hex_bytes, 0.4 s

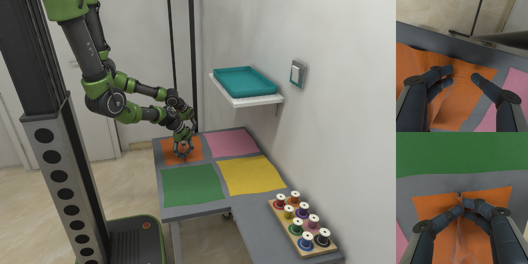R -93 745 1079, 0 100 0, -98 0 -21, 0, tips 0 -6 142, 12 8 144, -12 9 145. L -84 738 1286, 0 100 0, 93 0 37, 29, tips 0 24 146, 12 -22 147, -12 -22 147. Base. Camera 777, -2 50 87, 100 3 0

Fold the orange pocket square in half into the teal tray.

800800800800800800FFF800800800800800800800800800843691802800800800C53800800800800800800800800800800800800
